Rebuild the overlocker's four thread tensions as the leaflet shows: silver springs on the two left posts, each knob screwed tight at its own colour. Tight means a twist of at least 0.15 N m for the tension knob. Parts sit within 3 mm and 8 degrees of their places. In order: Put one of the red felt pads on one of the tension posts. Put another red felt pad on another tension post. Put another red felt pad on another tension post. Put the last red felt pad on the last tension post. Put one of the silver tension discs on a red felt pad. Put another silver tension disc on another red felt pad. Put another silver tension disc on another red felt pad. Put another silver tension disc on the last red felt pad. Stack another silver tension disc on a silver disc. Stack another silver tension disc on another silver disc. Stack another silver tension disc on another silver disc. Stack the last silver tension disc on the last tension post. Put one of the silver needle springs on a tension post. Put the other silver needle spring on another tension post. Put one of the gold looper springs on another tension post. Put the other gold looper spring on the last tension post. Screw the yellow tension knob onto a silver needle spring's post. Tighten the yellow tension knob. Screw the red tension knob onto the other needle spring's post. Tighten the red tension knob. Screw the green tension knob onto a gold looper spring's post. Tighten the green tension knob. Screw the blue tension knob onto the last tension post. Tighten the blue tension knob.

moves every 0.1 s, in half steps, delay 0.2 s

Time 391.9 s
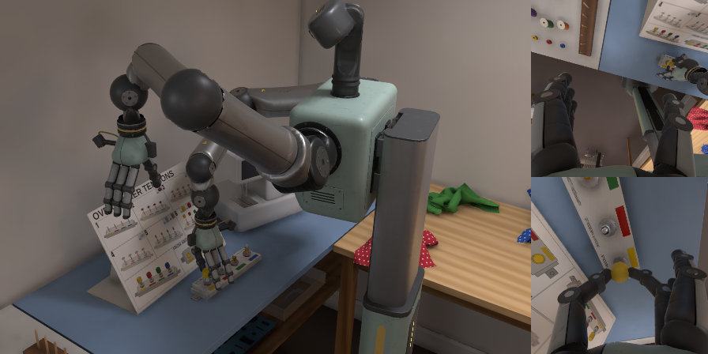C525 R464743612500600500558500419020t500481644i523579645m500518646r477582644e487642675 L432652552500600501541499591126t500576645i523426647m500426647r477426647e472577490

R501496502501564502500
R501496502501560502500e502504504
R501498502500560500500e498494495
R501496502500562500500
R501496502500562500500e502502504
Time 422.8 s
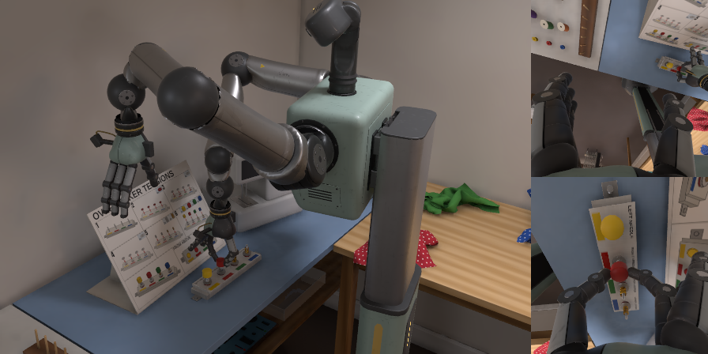C525 R473742625500600500435501576022t500479645i523596635m500519646r477593637e485619678 L431652553500600501540499592126t500576645i523426647m500426647r477426647e471577491

R501498502501614502500t500512496m500484494r500495503
R501498502500616500500t500513495i500497502m500483493r500498501e504530514 Le499500503
R501498502500616500500t500514495m500482493
R499498503500616500500r500497501
R500498504500618500500r500496502
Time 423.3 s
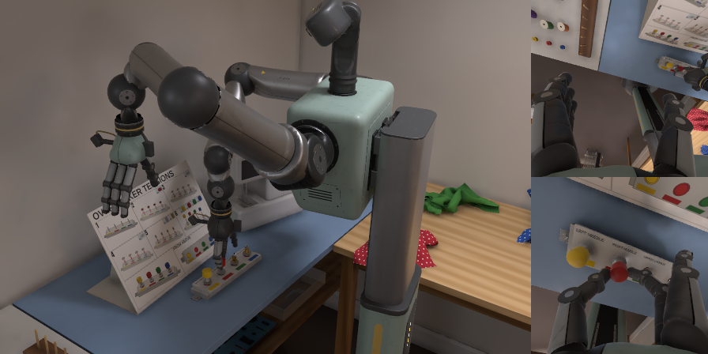C525 R473742625499600500527500596021t500479645i523585642m500518646r477587641e486626683 L431652553500600501540499592126t500576645i523426647m500426647r477426647e471577491

R500498504500616500500r500495503
R502498504500616500500r500494503e507528510
R502498504500616500500
R502498505500616500500
R502498505500618500500e508528507
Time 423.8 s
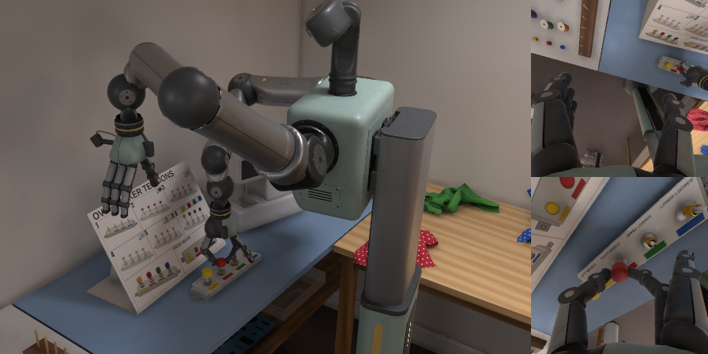C525 R473742625500600500598500519021t500480645i523587642m500518646r477583643e489635687 L431652553500600501540499592126t500576645i523426647m500426647r477426647e471577491

R502498505500616500500r500498501e500500500
R502498505500616500500
R503498503500618500500e499498498
R503500503500618500500e498500496
R503500503500616500500e499500498
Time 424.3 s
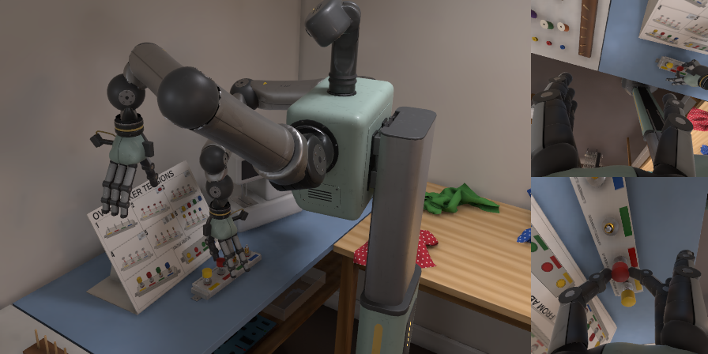C525 R473742625500600500562500421021t500481645i523587642m500519647r477579645e490640689 L431652553500600501540499592126t500576645i523426647m500426647r477426647e471577491

R503498503500618500500e499500498
R503498503500614500500e502502504
R503498503500616500500e499498498
R503498501500616500500e501502502
R503500501500616500500
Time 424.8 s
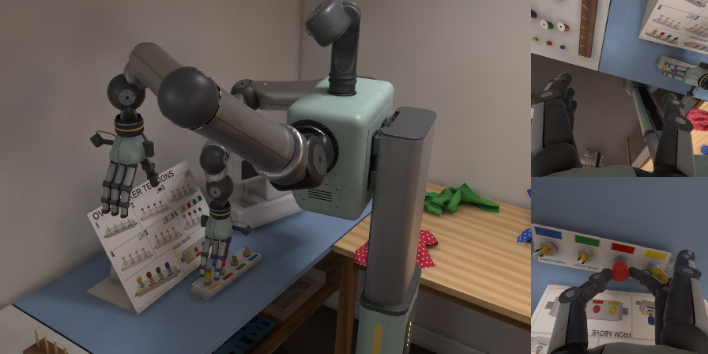C525 R473743625500600500447500415020t500481645i523587642m500519647r477579645e490640689 L431652553500600501540499592126t500576645i523426647m500426647r477426647e471577491

R503498501498616501500e505512506
R501498502498608501500e500496500
R501500502500566500500
R501498502500524500500
hold
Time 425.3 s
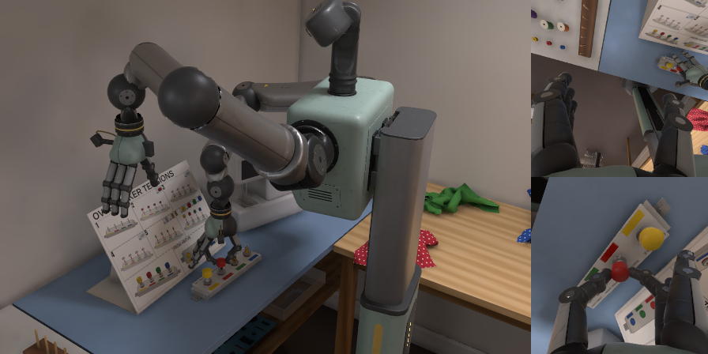C525 R473743625500600499400500496020t500481645i523587641m500519646r477578645e491642690 L431652553500600501540499592126t500576645i523426647m500426647r477426647e471577491

hold
R501498502500496500500t500509497i500501499m500485495
R501498502500494500500t500503499i500501500m500495498
R501498502500484500500t500499500m500501500
R501498502500470500500i500501499
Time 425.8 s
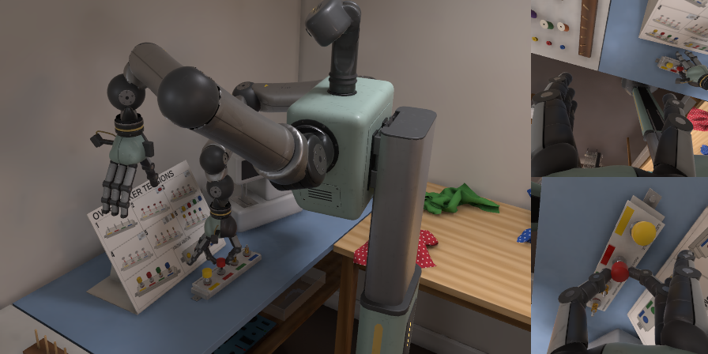C525 R473743625500600499400500505021t500480645i523586642m500519646r477578645e491642690 L431652553500600501540499592126t500576645i523426647m500426647r477426647e471577491

R503500501501436502500m500501500e492480493
R503500501501402502500t500500499i500499501m500501500
R503498501500388500500t500498500i500498502m500503500
R503498501500386500500t500496500i500498501m500503500e491466489
R503498501500384500500t500497500i500503498r500503499
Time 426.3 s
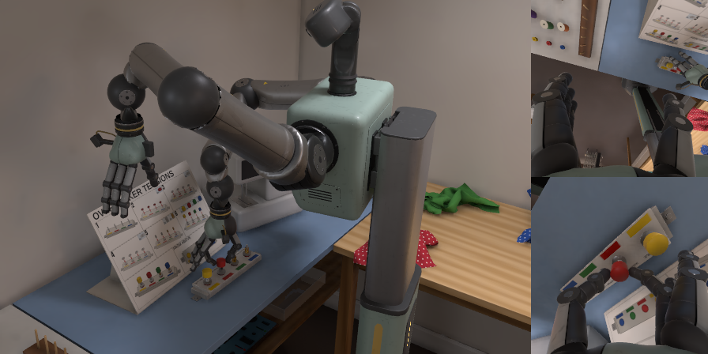C525 R473743625500600500413500451025t500478645i523587641m500521647r477578645e489637689 L431652553500600501540499592126t500576645i523426647m500426647r477426647e471577491

R502498499500386500500i500511493r500513493
R503498501500388500500t500499500i500511492r500517490e491468480
R503498501501386502500t500499500i500510493r500516489
R503498501501386502500i500508493
R504498500500386500500i500507494r500508494e492468477
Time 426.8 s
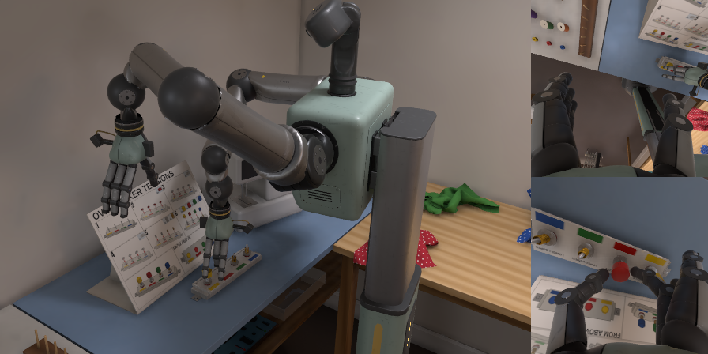C525 R473743625501600500492500400031t500475645i523593637m500524647r477589640e487630685 L431652553500600501540499592126t500576645i523426647m500426647r477426647e471577491

R503498501500388500500
R502498499500386500500r500504497
R503498501501386502500i500502499r500502498
R503498501501386502500e498486490
R503498501500388500500e500504500
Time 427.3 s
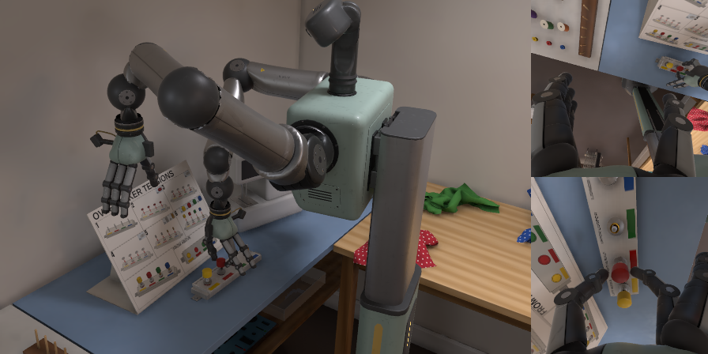C525 R473743625500600500590500456031t500475645i523602630m500524647r477602630e485619678 L431652553500600501540499592126t500576645i523426647m500426647r477426647e471577491

R503498501500388500500r500503497e500502500
R503498503500386500500e499496494
R503500501500386500500r500504496e499496498
R502498499501386502500
R503498501501386502500e499498498
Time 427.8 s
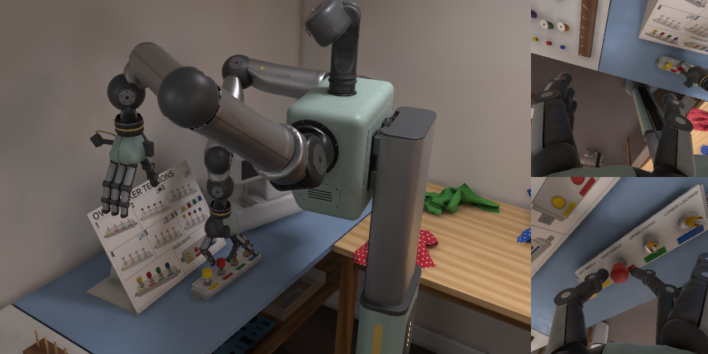C525 R473742626500600500587500550031t500475645i523603629m500524647r477600632e485619678 L431652553500600501540499592126t500576645i523426647m500426647r477426647e471577491

R503498501500388500500
R503498501500388500500e501498502
R503498501501386502500e501504502
R503500501500386500500e500502500
R503498501500388500500
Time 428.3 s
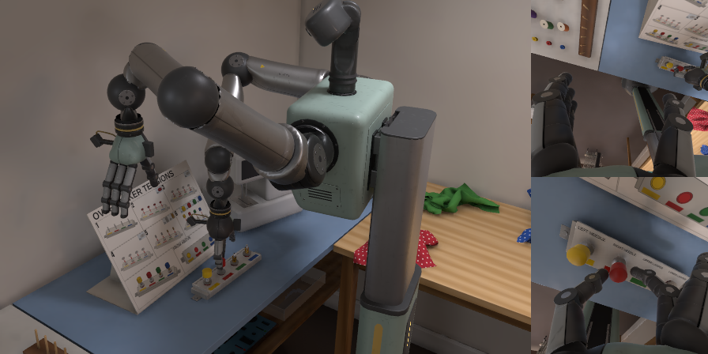C525 R473742625500600500486500599031t500475645i523603629m500524647r477600632e485617677 L431652553500600501540499592126t500576645i523426647m500426647r477426647e471577491

R503498501500394500500
R503498501500434500500
hold
R503498501500498500500
hold
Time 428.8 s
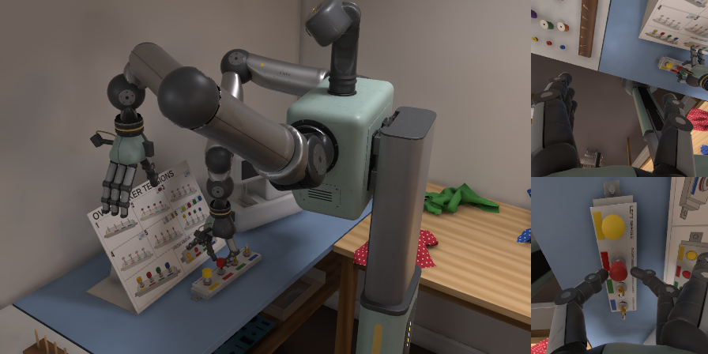C525 R473742625500600500418500557031t500475645i523603629m500524647r477600632e484613674 L431652553500600501540499592126t500576645i523426647m500426647r477426647e471577491

Rt500501500m500498500r500503497
R503500501t500505500m500495500
Rm500495500
Rm500495500
Rt500499500m500495500
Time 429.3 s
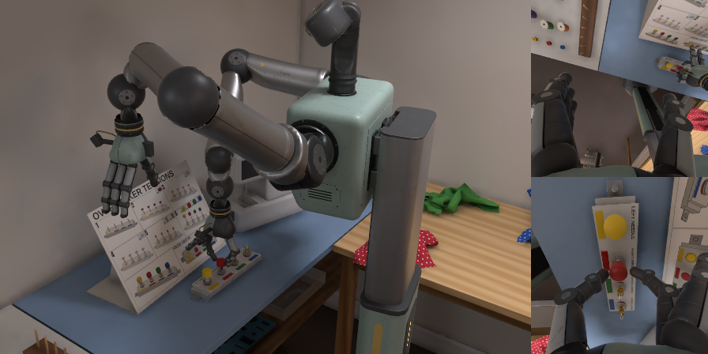C525 R473742625500600500418500557029t500476645i523603629m500522647r477599632e484613674 L431652553500600501540499592126t500576645i523426647m500426647r477426647e471577491

Rt500503499m500496498
Rt500508498i500497503m500489496r500501499
Rt500513496i500494505m500483493r500498502
R503498501500508500500t500514495i500494505m500482492r500495504
R503498501500548500500i500494505m500481492r500494504
R502498499498592501500i500494505r500494504e508552542
